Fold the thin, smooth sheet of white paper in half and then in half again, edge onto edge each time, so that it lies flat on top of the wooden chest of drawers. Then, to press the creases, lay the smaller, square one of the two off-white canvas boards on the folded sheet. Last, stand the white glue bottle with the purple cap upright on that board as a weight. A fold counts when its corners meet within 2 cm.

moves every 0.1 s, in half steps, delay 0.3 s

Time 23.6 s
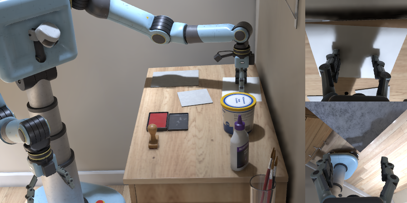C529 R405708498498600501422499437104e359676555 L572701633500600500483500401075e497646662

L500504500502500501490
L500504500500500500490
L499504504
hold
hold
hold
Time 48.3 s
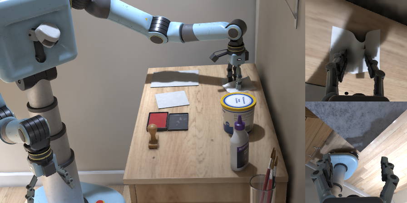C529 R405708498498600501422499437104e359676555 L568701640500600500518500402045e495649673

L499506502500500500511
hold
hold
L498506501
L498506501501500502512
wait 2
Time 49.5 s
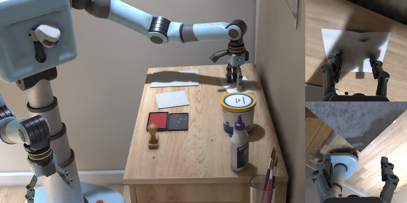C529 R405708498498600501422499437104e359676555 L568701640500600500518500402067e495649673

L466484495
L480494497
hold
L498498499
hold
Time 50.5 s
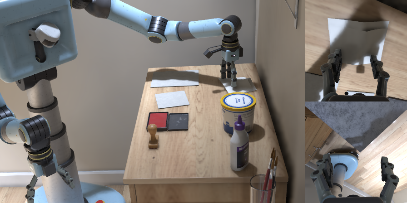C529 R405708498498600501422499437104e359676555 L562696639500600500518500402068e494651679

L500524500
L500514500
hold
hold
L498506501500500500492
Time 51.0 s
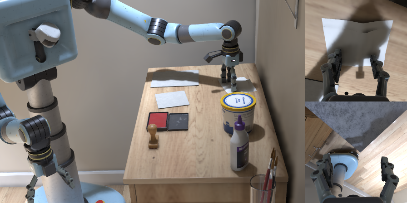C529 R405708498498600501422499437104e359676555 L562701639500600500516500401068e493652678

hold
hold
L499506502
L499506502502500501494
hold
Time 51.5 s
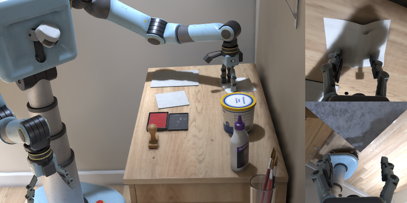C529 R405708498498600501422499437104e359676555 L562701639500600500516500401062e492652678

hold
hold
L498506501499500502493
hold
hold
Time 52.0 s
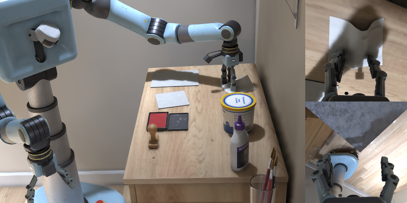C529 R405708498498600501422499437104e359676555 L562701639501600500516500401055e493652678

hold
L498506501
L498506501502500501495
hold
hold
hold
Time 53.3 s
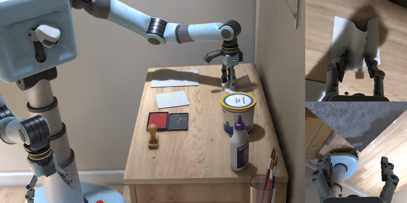C529 R405708498498600501422499437104e359676555 L562701639500600500516500401043e493652678

hold
L498506501
hold
hold
hold
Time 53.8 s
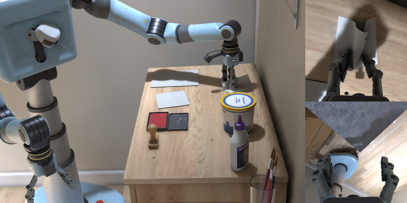C529 R405708498498600501422499437104e359676555 L562701639500600500516500401032e493652678

L498506501500500500492
hold
hold
L499506502501500502490
hold
L499506502500500500490
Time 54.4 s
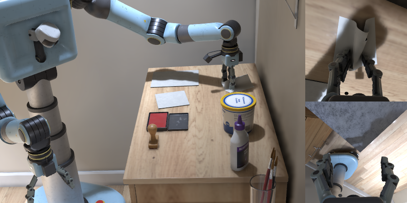C529 R405708498498600501422499437104e359676555 L562701639501600500516500401026e492652679

L498506501500500500505
L498504501500500500508
hold
hold
hold
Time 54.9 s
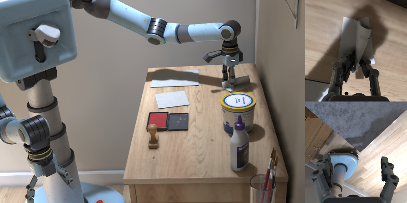C529 R405708498498600501422499437104e359676555 L562701639500600500516500401012e493652678

hold
hold
L499504502501500502490
L500504500501500502490
L498504499
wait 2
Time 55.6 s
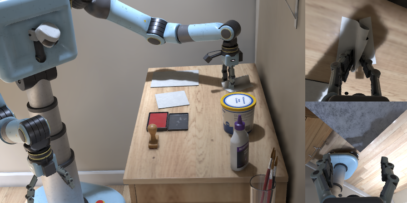C529 R405708498498600501422499437104e359676555 L562701639500600500516500401013e493652678

L499504502500500500495
L499504502500500500495
hold
L498506499
hold
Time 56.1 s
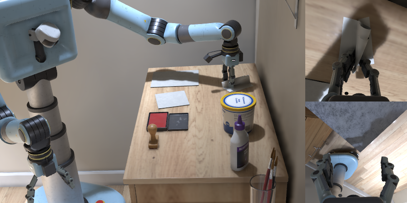C529 R405708498498600501422499437104e359676555 L562701639500600500516500401006e493652678

hold
L498506499500500500490
hold
L498504499
L498492501
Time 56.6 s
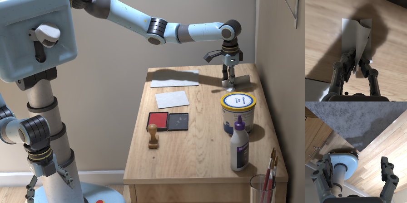C529 R405708498498600501422499437104e359676555 L562700639500600500516500401003e493652678

L499478502
L500464500
L500456500
L500452500
L500456500
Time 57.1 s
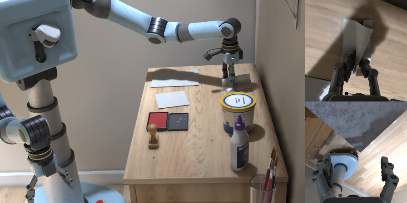C529 R405708498498600501422499437104e359676555 L562698639500600500516500401002e493651679

L500472500
hold
hold
hold
L501500496494488492500
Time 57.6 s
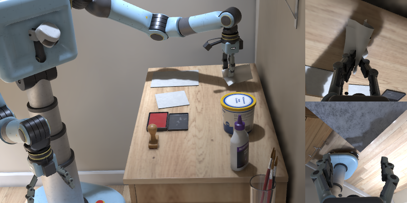C529 R405708498498600501422499437104e359676555 L562688639500600500516500401002e495648679

L502500492485478486500
L502500492482472483500
L502500492482472483500
L503502490482472483500
L505500491482474483500
L505500491480474482500
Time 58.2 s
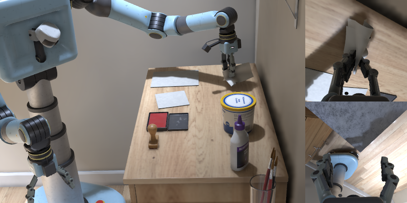C529 R405708498498600501422499437104e359676555 L562688638509599493528491405002e493648687

L505500491480472482500
L503500490482472483500
L504498493482472483500
L504498493482474481500
L504498493482474481500
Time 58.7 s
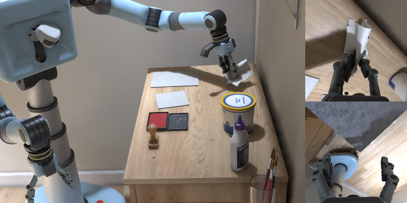C529 R405708498498600501422499437104e359676555 L563689635528594482548470417002e490645700

L505500491482472483500
L504500493482472483500
L504498493482472483500
L502496492482474483500
L502498492482474483500
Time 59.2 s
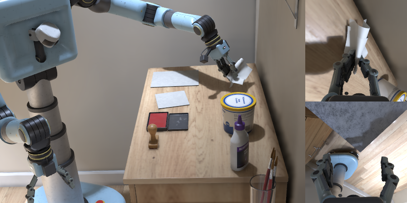C529 R405708498498600501422499437104e359676555 L565688633548585477559449438002e487643708

L502500492482472483500
L503500495484472481500
L502498494484472481500
L500500494482472483500
L495502495482472483500
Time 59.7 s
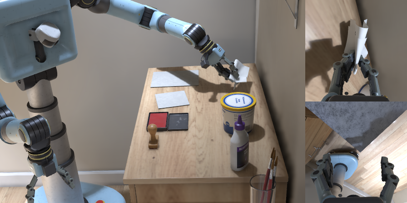C529 R405708498498600501422499437104e359676555 L565688631566572478562431463002e483647710

L482510499487478488500
L466520503493486496500
L455528506498494508500
L452532508502498517500
L457534507505498526500
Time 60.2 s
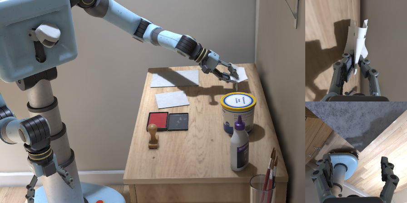C529 R405708498498600501422499437104e359676555 L564689630580559486557419488002e476659705

L465536507506500531514
hold
L499500502501500502518
hold
L502496499499500498500
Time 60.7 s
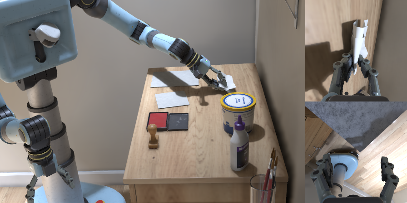C529 R405708498498600501422499437104e359676555 L553697631570570489569429489004e473660706

hold
L500498500500500500520
L506494500
L515488498
hold
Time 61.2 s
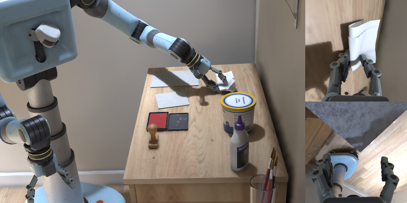C529 R405708498498600501422499437104e359676555 L553697631570571489570429489022e473660706

hold
L500498500
hold
hold
hold
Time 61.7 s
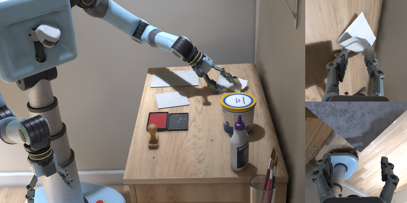C529 R405708498498600501422499437104e359676555 L555696631570571490570430489042e475660706

L484496504502500515508
L467492506505500528500
L459486506508504533500
L458486503508510533500
L471486498509516529500
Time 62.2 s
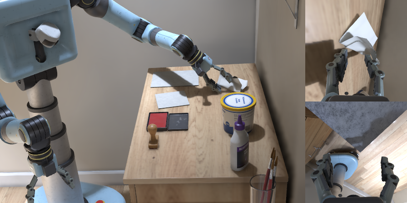C529 R405708498498600501422499437104e359676555 L553695631565575490575434489047e476659706

L489490493512522526500
L500494492512526524500
L503496490512528524500
L503494490510528523500
L503494490511526522500
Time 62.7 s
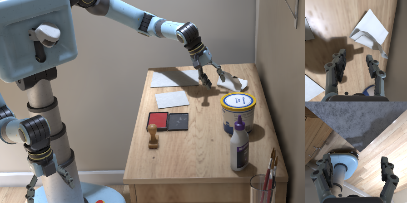C529 R405708498498600501422499437104e359676555 L547692631542590491586457473050e482652705

L503494490511526522500
L501494490511526522500
L503494490511528522500
L504494493511528520500
L502494492511526520500
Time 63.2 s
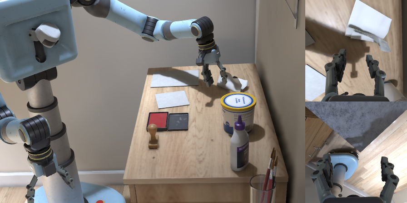C529 R405708498498600501422499437104e359676555 L548691628520598492583479448050e486654694

L502494492511524520500
L502496494507516512500
L499498498503506505500
hold
hold
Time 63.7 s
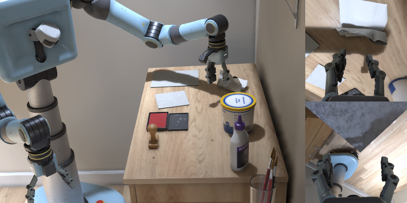C529 R405708498498600501422499437104e359676555 L549690626500600499570499429050e490656678

L517498515500500500494
L533500530500500500488
L540502538
L536506535
L529514531501502498500
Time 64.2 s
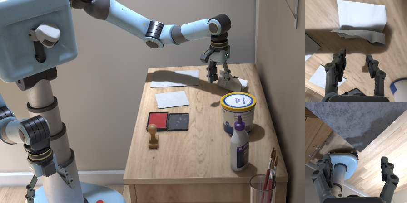C529 R405708498498600501422499437104e359676555 L551690628499600500570500428047e491655676

L525522523
L518530519
L515534514
L508538508
L503536505
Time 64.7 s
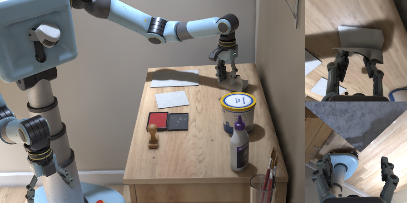C529 R405708498498600501422499437104e359676555 L559694636500600500569500428038e493651678

L499522502
L498510499500500500506
L499486498
L498462491500500500526
L499448481
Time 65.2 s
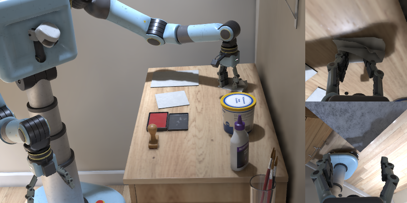C529 R405708498498600501422499437104e359676555 L561701638500600500569500428038e492653678

L497450474
L499470481
L500488492
hold
hold
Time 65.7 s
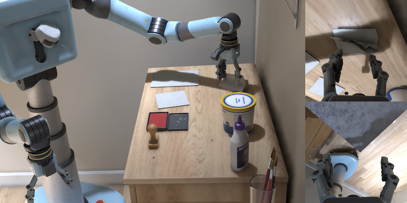C529 R405708498498600501422499437104e359676555 L560691634500600500569500428064e494651676

L512504508500486500500
L525510515500476500497
L528518520500482500500
L523524523
L517526521
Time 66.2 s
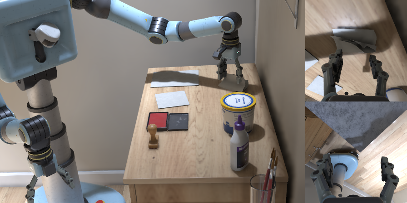C529 R405708498498600501422499437104e359676555 L562691634500600500573500432064e494650674

L515528521
L510532515
L506532508
L501522502
L499506502
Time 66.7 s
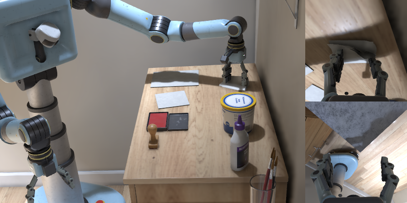C529 R405708498498600501422499437104e359676555 L568698640500600500577500436061e496649673

L498482499
L497456497
L491438489
L484438483
L487462486
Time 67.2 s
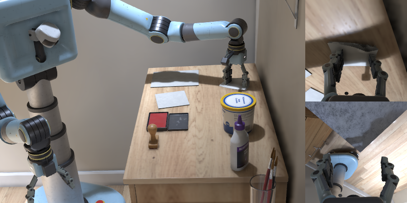C529 R405708498498600501422499437104e359676555 L568699640500600500577500436061e495649673

hold
hold
hold
L498498499500542500460
L498498499500586500460
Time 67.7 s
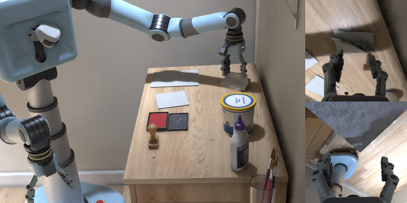C529 R405708498498600501422499437104e359676555 L566689637500600500577500436061e496647674

L500500500499604502460
L500500500499606502460
L500498500498606499470
L500498500498606499500
L499500502500606500500
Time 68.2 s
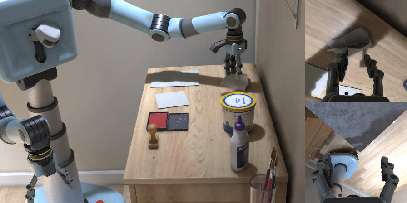C529 R405708498498600501422499437104e359676555 L566689637500600500529500404032e496647674

L502500499500598500500
L517502490505562497500
L532506482510524494500
L530516479513504491500
L523526483513500489500
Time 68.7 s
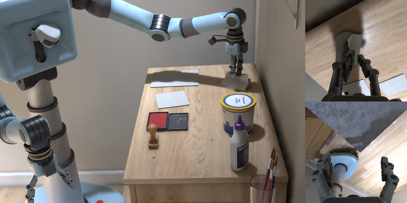C529 R405708498498600501422499437104e359676555 L566689637501600500442501419009e496647673

L512534493511498489500
L505536497508498492500
L500536500508500494500
L500530500505500495500
L498520499
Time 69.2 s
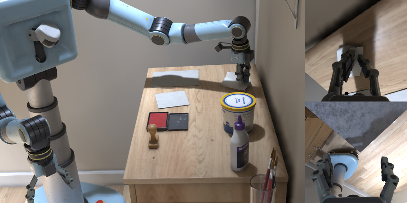C529 R405708498498600501422499437104e359676555 L572695633508599511439513422009e497647662

hold
L499502502
hold
L499502502500500500508
L502502507498500501500
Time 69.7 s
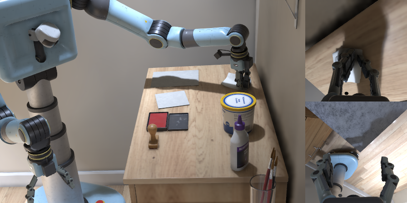C529 R405708498498600501422499437104e359676555 L572700633510599514439517423008e495649660

L506500510495500505516
L508500510492500506500
L506500510492500506509
L506500510493500504500
L506500510495498505511
L506500508495500505500
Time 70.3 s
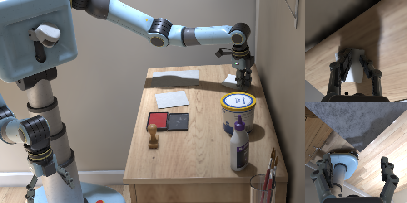C529 R405708498498600501422499437104e359676555 L574700635508599510438513422024e496647661

L506500508495500505500
L505502505492500506500
L501504502490500506500
L499504502493500504500
hold
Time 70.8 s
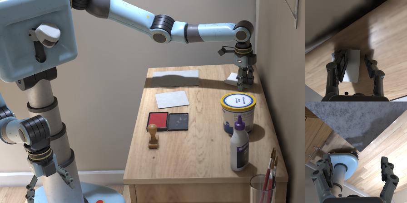C529 R405708498498600501422499437104e359676555 L575700637503600505438506422043e498644662

hold
hold
L500482500
L504456501499500502494
L510440509
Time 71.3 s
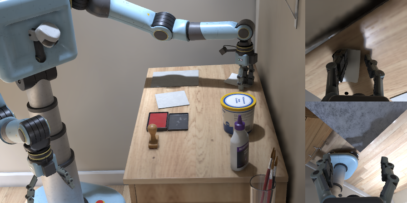C529 R405708498498600501422499437104e359676555 L575701637500600500438500421042e499642662

L512442516500500500500
L507464512
L503486505
hold
hold
